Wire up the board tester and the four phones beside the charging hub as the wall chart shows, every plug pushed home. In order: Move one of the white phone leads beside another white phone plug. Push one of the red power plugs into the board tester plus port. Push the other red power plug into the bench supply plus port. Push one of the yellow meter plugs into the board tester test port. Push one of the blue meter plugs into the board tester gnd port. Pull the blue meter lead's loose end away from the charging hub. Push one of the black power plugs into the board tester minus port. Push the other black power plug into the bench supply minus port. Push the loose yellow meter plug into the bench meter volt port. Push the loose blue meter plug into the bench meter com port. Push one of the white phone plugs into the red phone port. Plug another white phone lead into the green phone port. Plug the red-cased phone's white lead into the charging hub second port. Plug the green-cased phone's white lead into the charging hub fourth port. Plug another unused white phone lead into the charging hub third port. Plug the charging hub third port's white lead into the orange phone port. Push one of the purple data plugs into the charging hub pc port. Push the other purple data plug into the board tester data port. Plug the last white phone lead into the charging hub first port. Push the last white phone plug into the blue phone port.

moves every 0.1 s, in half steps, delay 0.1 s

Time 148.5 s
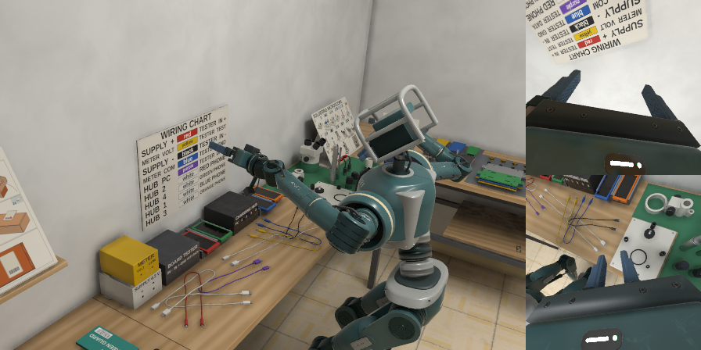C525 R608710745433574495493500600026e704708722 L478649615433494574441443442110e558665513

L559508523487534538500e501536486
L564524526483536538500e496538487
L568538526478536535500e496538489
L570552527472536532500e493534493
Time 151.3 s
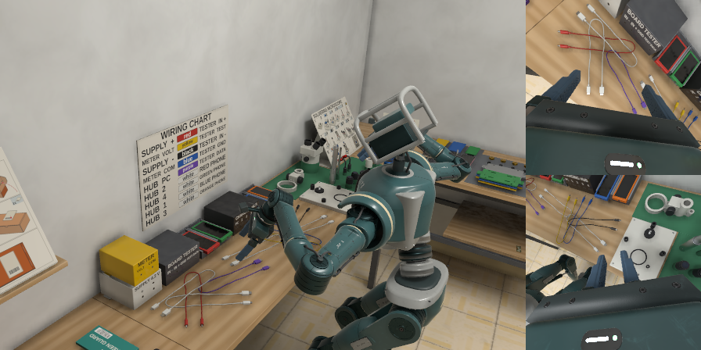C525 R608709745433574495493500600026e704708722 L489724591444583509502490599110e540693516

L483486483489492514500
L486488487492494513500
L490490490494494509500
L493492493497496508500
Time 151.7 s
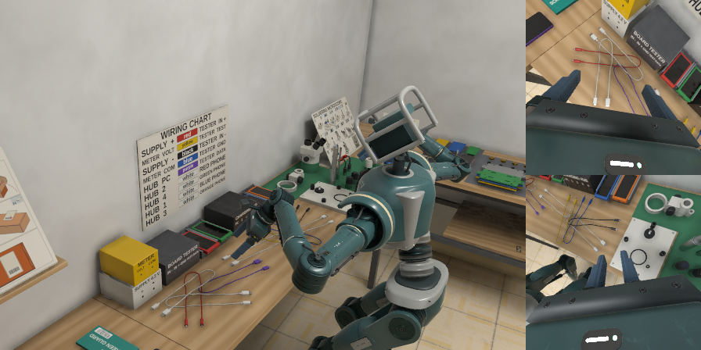C525 R608709745433574495493500600026e704708723 L485721587435576498496499600110e538693517

L495496495
L498500498
hold
hold
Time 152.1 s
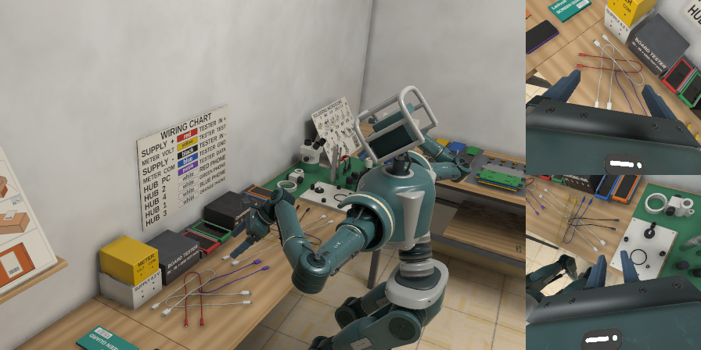C525 R608709745433574495493500600026e704708723 L485720586433574497495500600110e539693516

L492506499498492500460
L481516495498484500460
L462530487500472500460
L447542480500460502460
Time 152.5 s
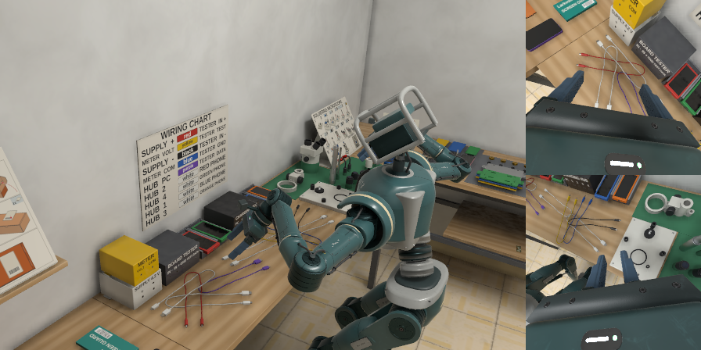C525 R608710745433574495493500600026e704708723 L482723585434574491486500599095e536693518

L435554476500450502460
L429558475500444500460
L429560475500444500460
L431560477500442502463
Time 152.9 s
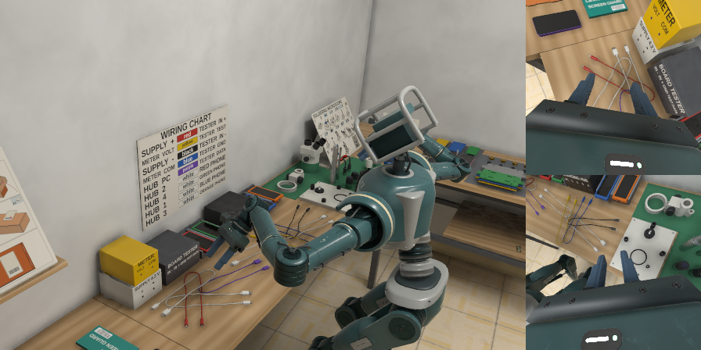C525 R608709745433574495493500600026e704708723 L467734580442575467450500587059e526696527

L437556479498442502500
L443552480498446502500
L444552482500460500500
L444552484500474500500e475514546
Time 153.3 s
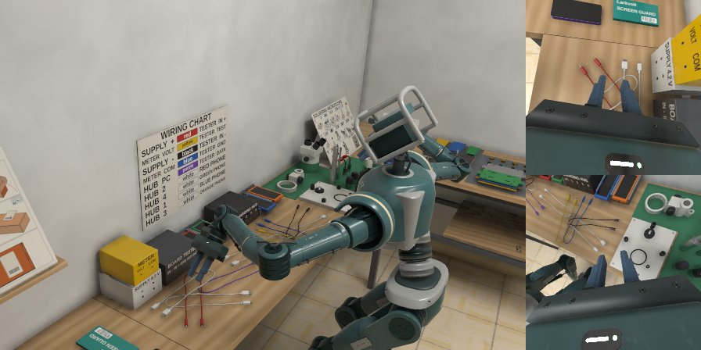C525 R608710745433574495493500600026e704708723 L454747575460574446420501560026e516702540

L446550486500488502500
L447546490
L463536493
L476522496
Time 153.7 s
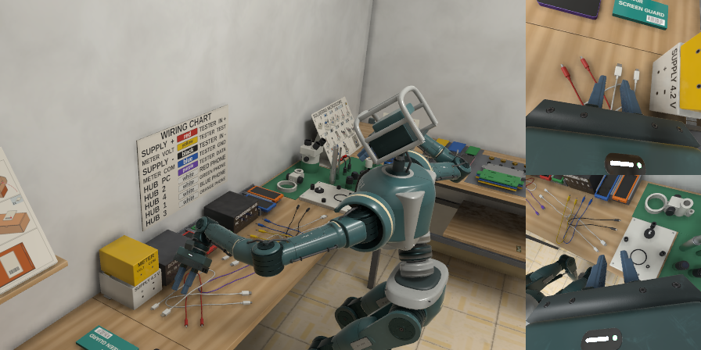C525 R608710745433574495493500600026e704708723 L443757572465574442415501552026e512705548

L488512498
hold
hold
hold
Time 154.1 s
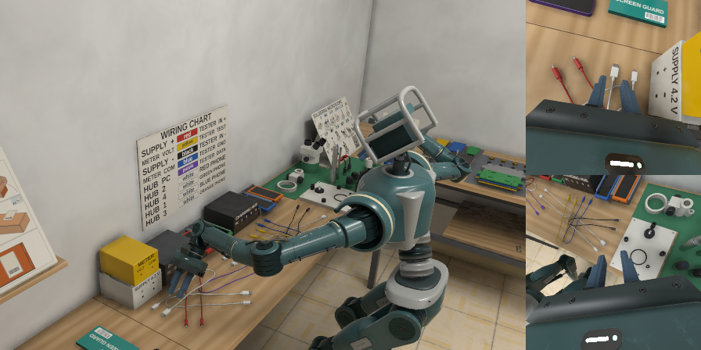C525 R608710745433574495493500600026e704708723 L441760572464574443415500553026e511707550

hold
L493508493
L486516485
L482528476
L479534472
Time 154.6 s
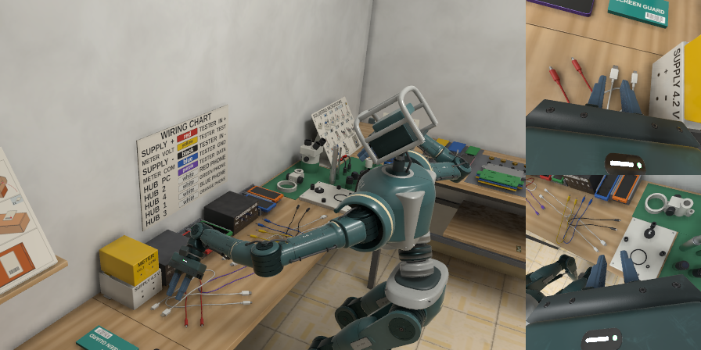C525 R608710745433574495493500600026e704708723 L439761570464574443415500553026e511707550

L482534476
L488530486502500498500
L494524491
L497520493500500500500
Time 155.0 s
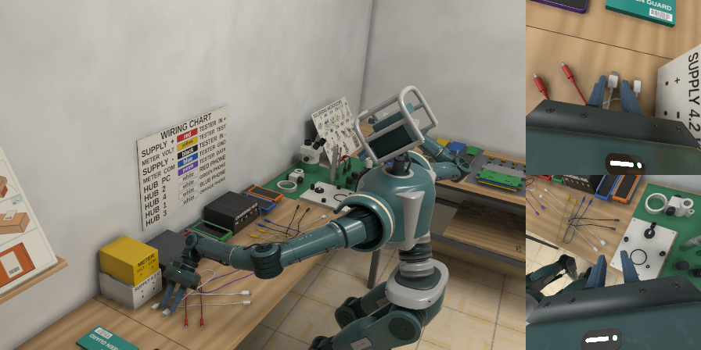C525 R608710745433574495493500600026e704708723 L435768565465574443415500553026e511709551

L498512498
hold
L500510498500500500474
hold
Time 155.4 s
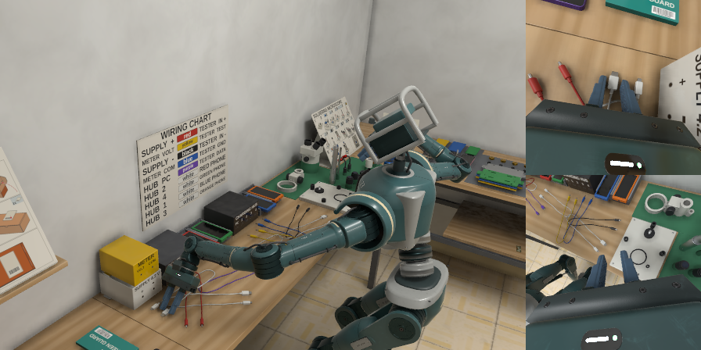C525 R609710745433574495493500600026e704708723 L435770565464574443415500553026e511710551

hold
hold
hold
hold
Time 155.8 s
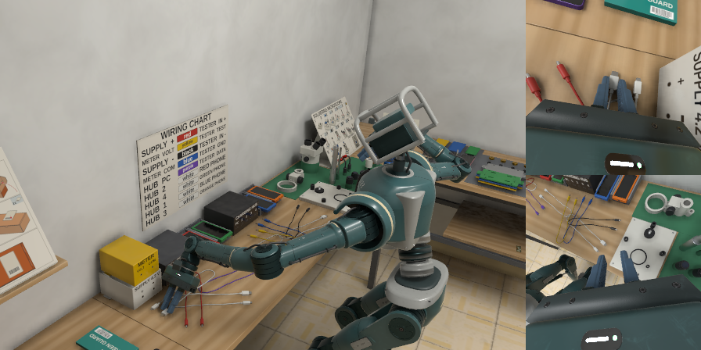C525 R608710745433574495493500600026e704708723 L435770565463574443415499553016e511710551

hold
hold
L503504494
L503496496
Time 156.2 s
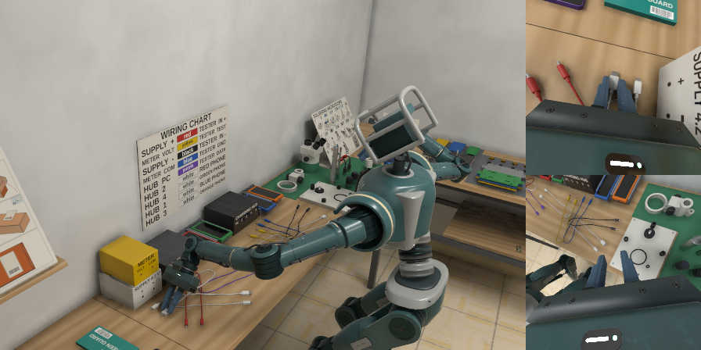C525 R608710745433574495493500600026e704708723 L435770565463574443415499553016e511710551

L504480499
L505462507500502498500
L506452513500504500500
L507448516500504500500
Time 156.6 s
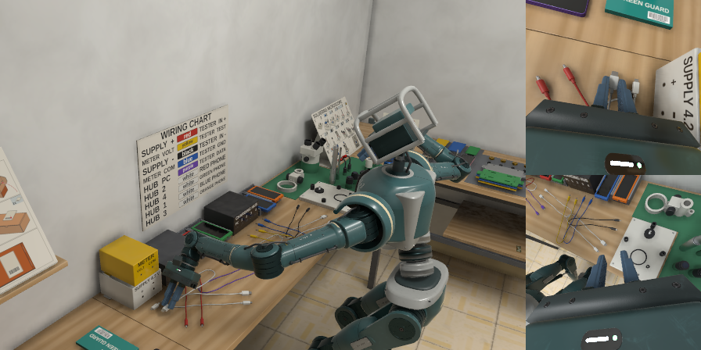C525 R608709745433574495493500600026e704708723 L436764565464574444416500554016e512709550

L509440518
L513432521500502500500
L513424527498504500500
L514414533496506501500
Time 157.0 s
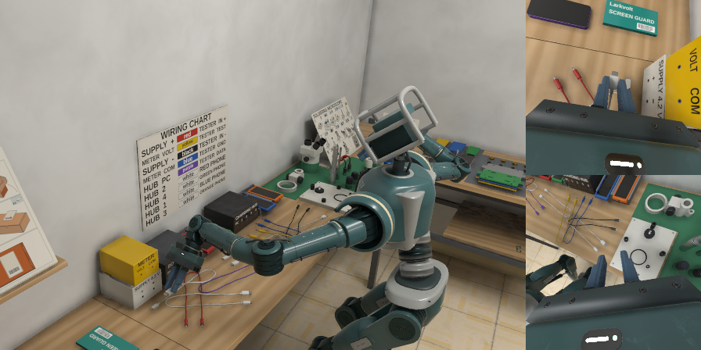C525 R608709745433574495493500600026e704708723 L438751570462574445417500556016e512704548

L517404540495506503500e492464509
L521398544497506504500
L521398544497506504500
Re500502500 L520400546495506503500e489454527
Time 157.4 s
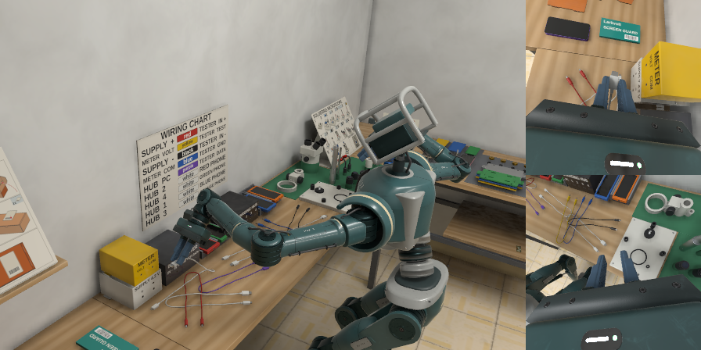C525 R608710745433574495493500600026e704709723 L442730579458572445420500560016e510697549

L520398548493504503500e490438531
L518396546493504505500e494426533
L513396541490504508500e498426536
L510392536488504510500e506418536
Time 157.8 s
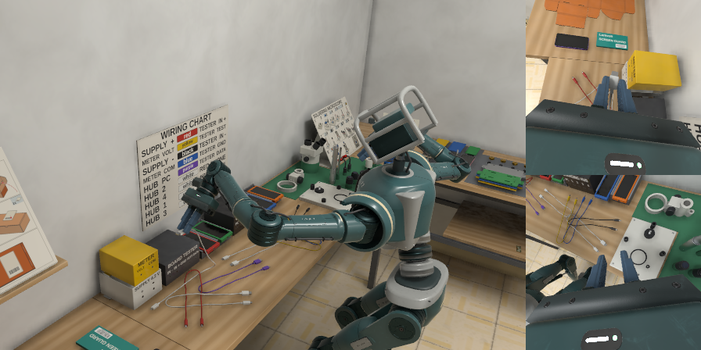C525 R608710745433574495493500600026e704709723 L446705590453567443423500564016e509681557

L508390532488504510500e512412537
L506388525486502512500e518414536
L500390520486502512500e520426538
L497390516486502512500e526430537
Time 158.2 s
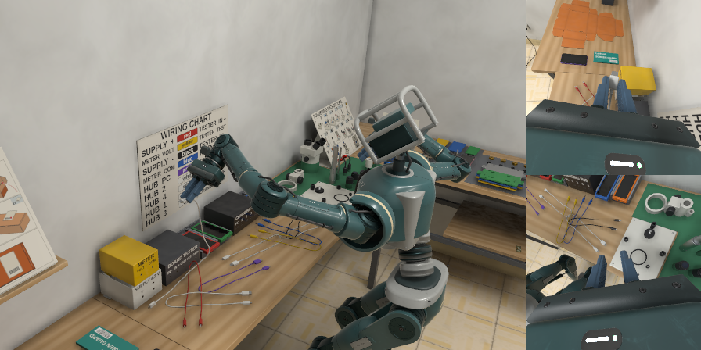C525 R608710745433574495493500600026e704708723 L447681596446557437424501565016e512663565

L496386511485502514500e532428536
L493382507483502517500e530438534
L490384500483502517500e525454533
L487390496483500517500e521464530
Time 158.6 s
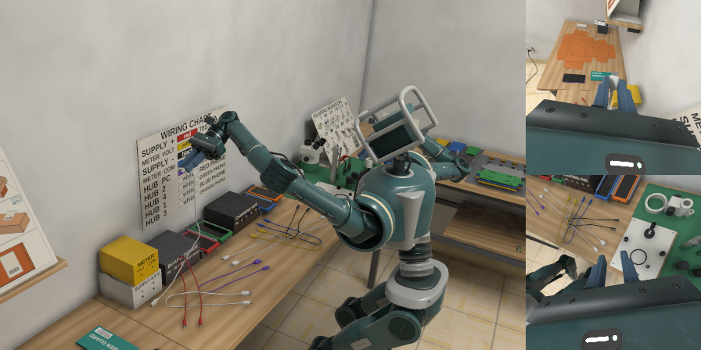C525 R608709745433574495493500600026e704708723 L446659597441545433425500566016e517652571

L487404496483500515500
L489418496485500514500
L491430494488502510500
L493436495490502508500
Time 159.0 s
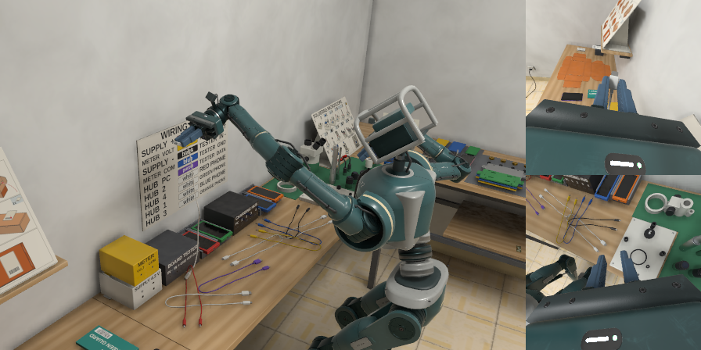C525 R608710745433574495493500600026e704708723 L444639596437531428425500566016e521646578

L492444497490500508500
L492452497490500508500
L494466499493500507500
L498478498
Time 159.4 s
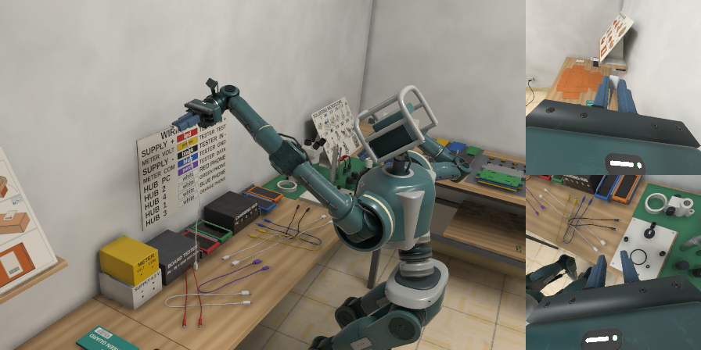C525 R608710745433574495493500600026e704708723 L442628595436522427425501566016e523643582

L498490500
hold
L500500500
hold
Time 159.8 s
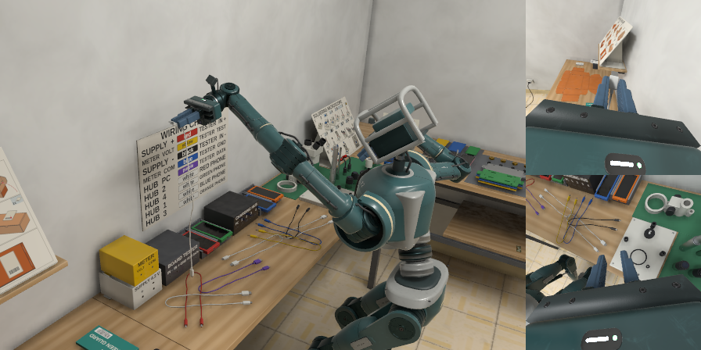C525 R608710745433574495493500600026e704708723 L442626595436521426425500566016e523643583

hold
hold
hold
hold
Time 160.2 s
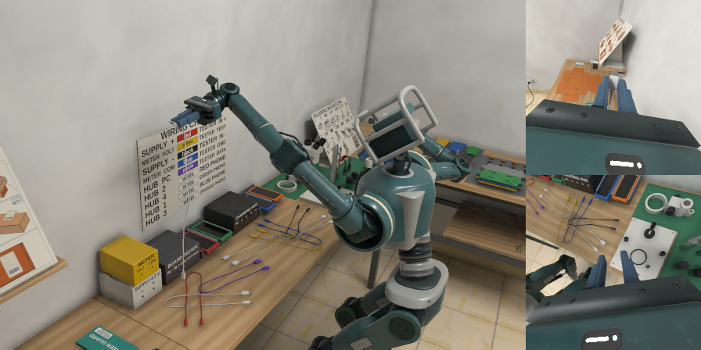C525 R608710745433574495493500600026e704708723 L442626595436521426425500566016e523643583

hold
hold
hold
hold
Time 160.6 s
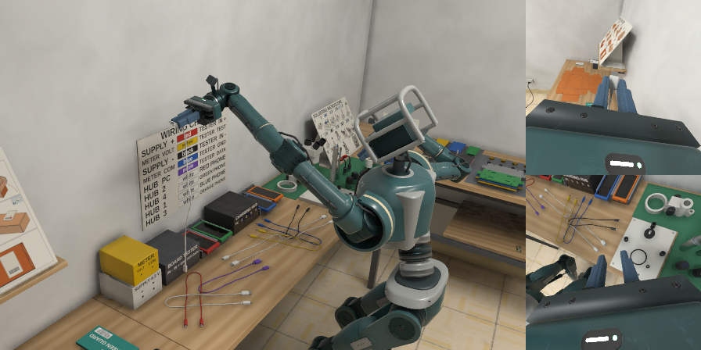C525 R608710745433574495493500600026e704708723 L442626595436521426425500566016e523643583

hold
hold
hold
hold
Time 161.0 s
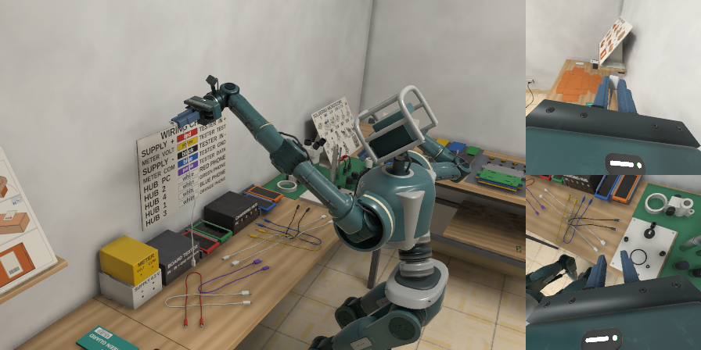C525 R608710745433574495493500600026e704708723 L442626595436521426425500566016e523643583

hold
hold
hold
hold
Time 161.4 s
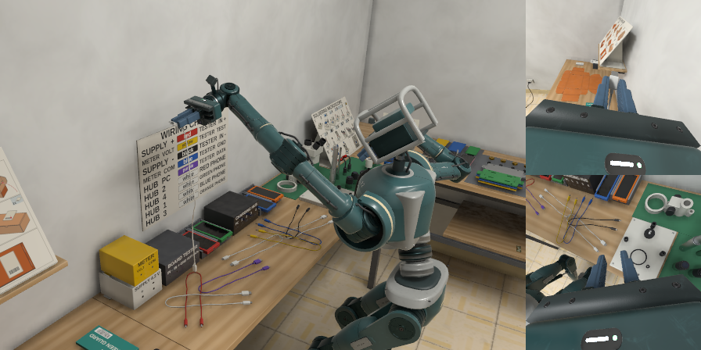C525 R608710745433574495493500600026e704708723 L442626595436521426425500566016e523643583

hold
hold
hold
hold
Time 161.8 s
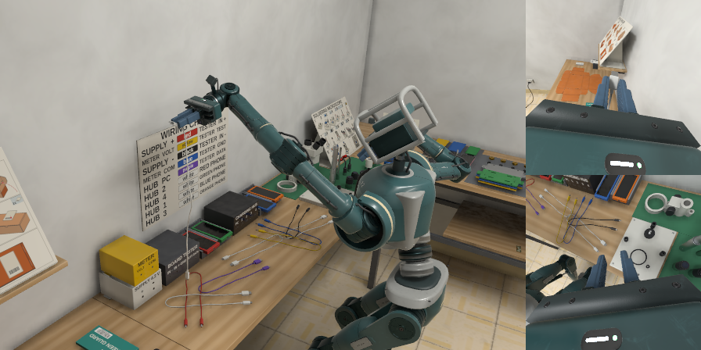C525 R608710745433574495493500600026e704708723 L442626595436521426425500566016e523643583

hold
hold
hold
hold
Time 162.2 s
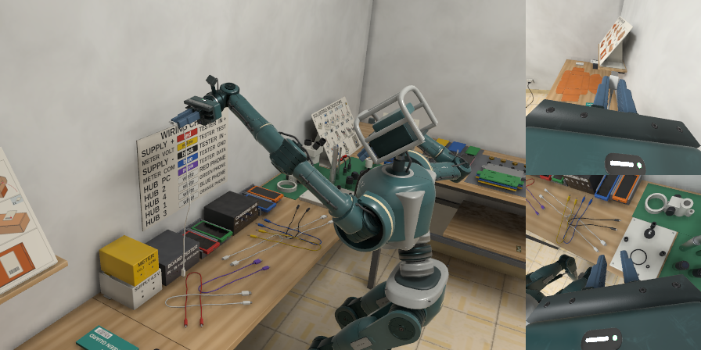C525 R608710745433574495493500600026e704708723 L442626595436521426425500566016e523643583

hold
hold
hold
hold
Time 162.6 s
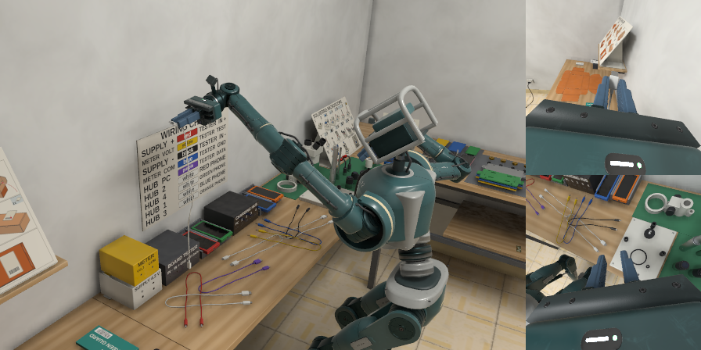C525 R608710745433574495493500600026e704708723 L442626595436521426425500566016e523643583

hold
hold
hold
hold
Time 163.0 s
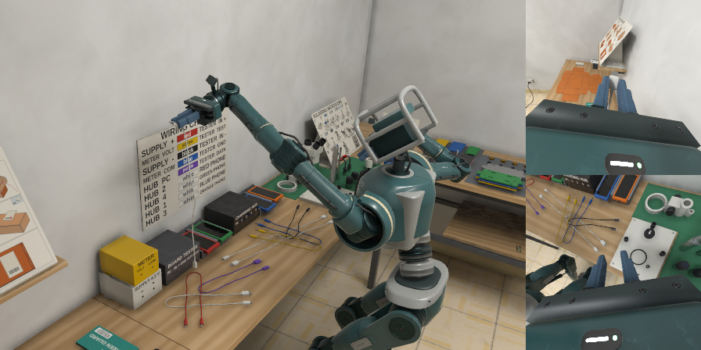C525 R608710745433574495493500600026e704708723 L442626595436521426425500566016e523643583

hold
hold
L502500500500504500500
L504500501500508500500
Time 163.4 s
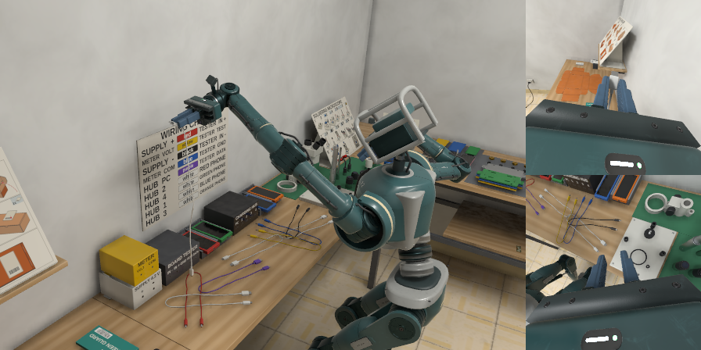C525 R608710745433574495493500600026e704708723 L442626595435521427425500566016e523643583

L508500501500514500500
L511500504500520500500
L515500505500524500500
L519500505500528498500
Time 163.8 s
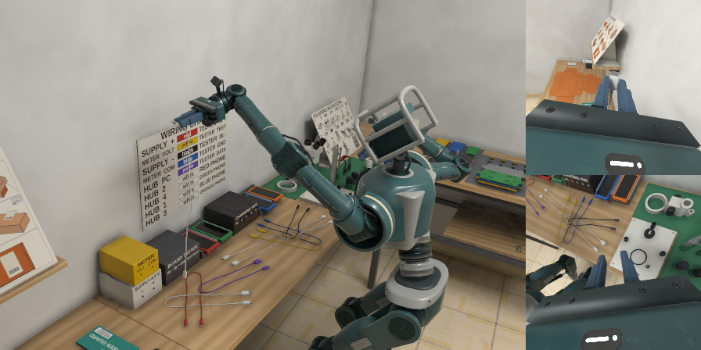C525 R608710745433574495493500600026e704708723 L444626595427521435434500575016e524642576

L521500508500532498500
L523500508500536500500
L529502509500544500500
L534502512500550498500
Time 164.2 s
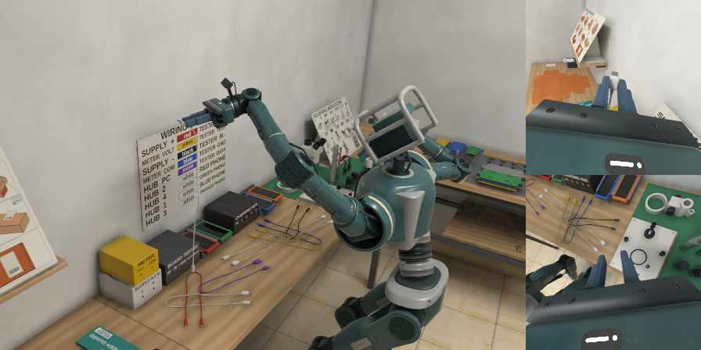C525 R608710745433574495493500600026e704708723 L449626597413520456455500589016e527643562

L540500515502556498500
L544500518500558498500
L545502518500560498500e501564429
L548500517500560498500e496568440
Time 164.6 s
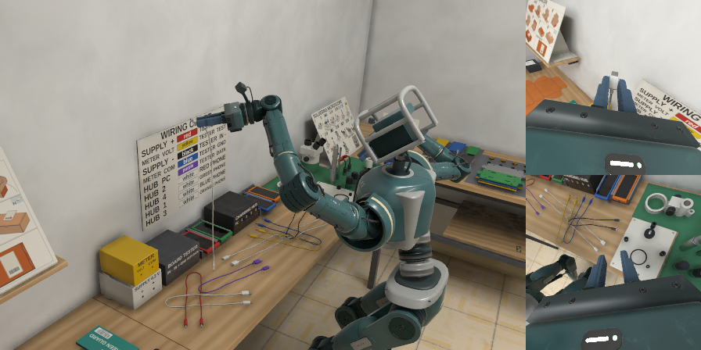C525 R608710745433574495493500600026e704708723 L458626601402521495495500600016e529650543

L548502515500560498500
L552500515500560498500
L552500515500560498500
L552502515500560498500
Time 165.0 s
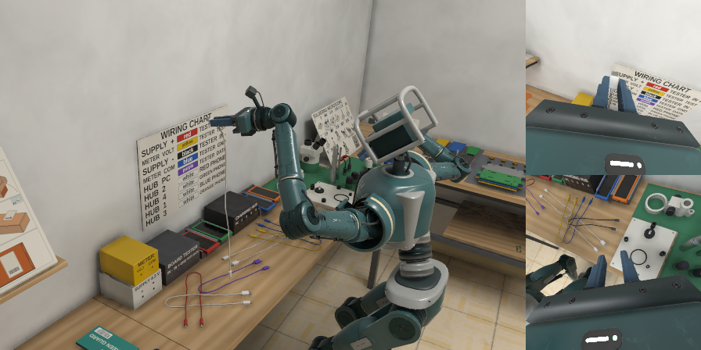C525 R608709745433574495493500600026e704709723 L470625604410521538539500592016e530664531

L554502516500562498500
L558500515498562498500
L559500513498562498500
L559502513500560498500
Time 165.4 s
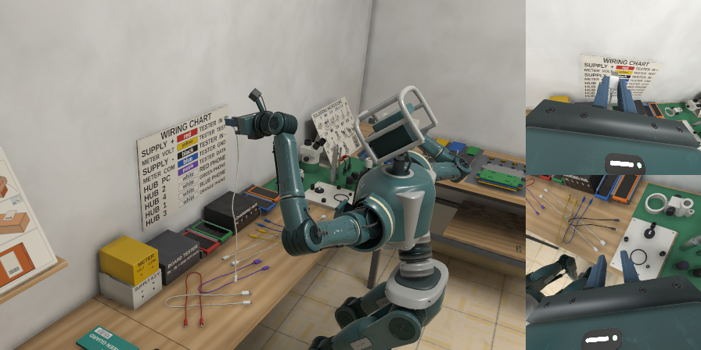C525 R608709745433574495493500600026e704709723 L482625607436521574576501566016e532673525

L559502511500560498500
L561502509498562498500
L562500507498562498500e497498504
L562500505498560498500
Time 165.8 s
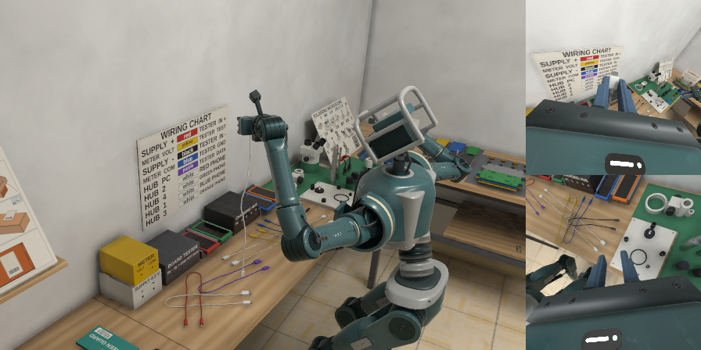C525 R608710745433574495493500600026e704709723 L495626609475522594597500526016e532677524

L562500503498558500500
L557500502500554500500
L549500501500548498500
L541502499498540498500
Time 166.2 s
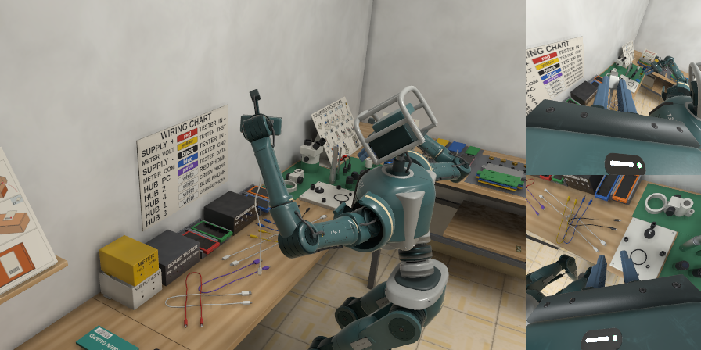C525 R608710745433574495493500600026e704709723 L508626610515522596599501485016e530675526

L536508500498534500500
L535516500498532500500
L534528504498528500500
L532540512496522501500
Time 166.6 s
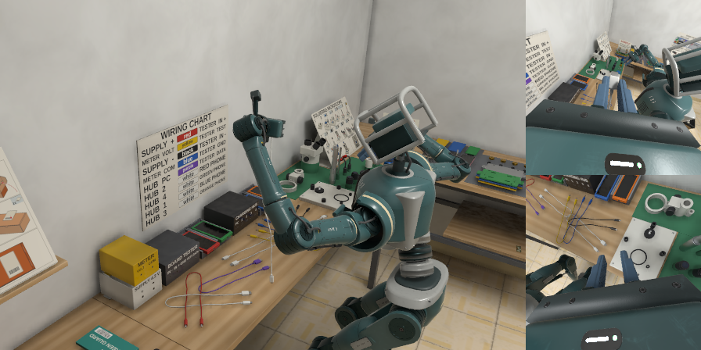C525 R608710745433574495493500600026e704709723 L516628610539523589592500460016e527674529

L531548522491514503500
L529550530489506504500
L528556536489502506500e506506491
L525564539489498506500e508508489
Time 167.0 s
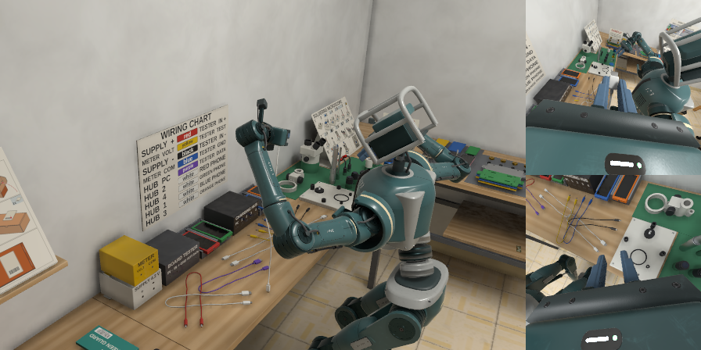C525 R608709745433574495493500600026e704709723 L522638616546530584588499452016e527677529

L529574544489496506500e506512491
L536586551487496506500e503514492
L542592558484496507500
L545596567480494511500
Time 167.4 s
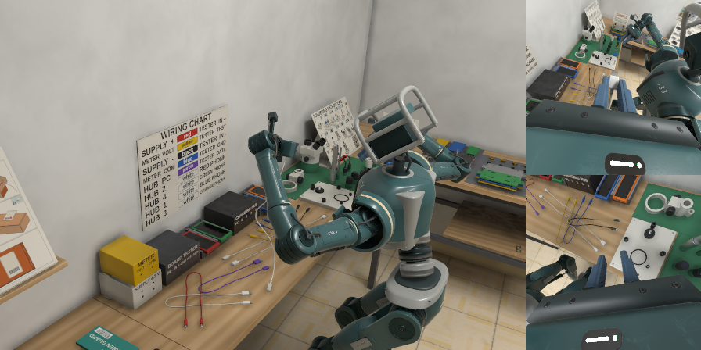C525 R608709745433574495493500600026e704709723 L529655626542540582589499454016e528679527

L542598573477492512500
L538594572478490510500
L529584564481480507500
L521572555485470505500e492470523
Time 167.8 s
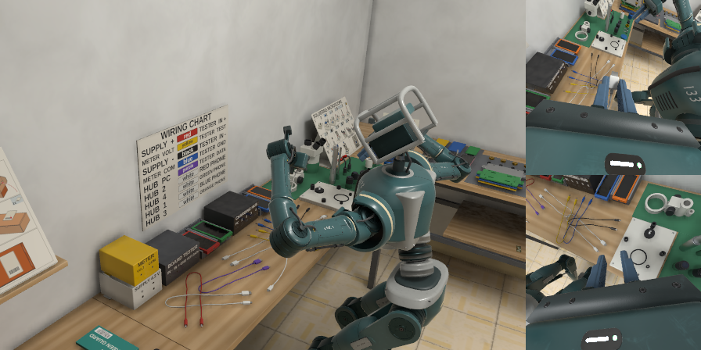C525 R608710745433574495493500600026e704708723 L538676642533555576592498461016e525677531

L514564549487466504500e494464523
L510562546487464504500e492456533
L502562545485464503500e490448543
L495560540485462503500e493442550
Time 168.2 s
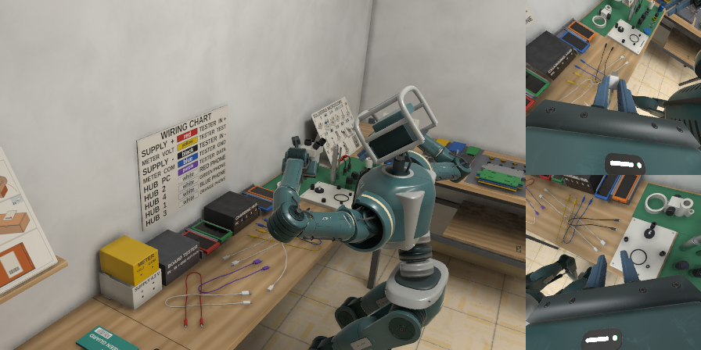C525 R608709745433574495493500600026e704708723 L540690653513564576599498485016e522669537

L483550527487452502500e504438547
L475540516492440501500
L468534507494436501500
L465532502494434499500
